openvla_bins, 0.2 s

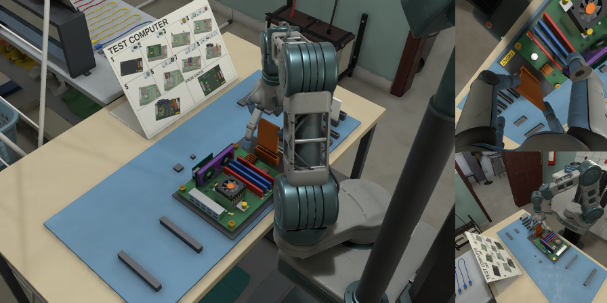R 113 -70 1353, -1 70 71, -75 -48 46, 63, tips 0 -40 156, 97 0 156, 0 42 157, -97 0 156. Base. Camera 1070, 1 -70 -72

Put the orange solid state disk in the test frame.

128 132 132 128 128 128 77 128 128 128 128 128 128 128 128 128 128 128 128 128 128 128
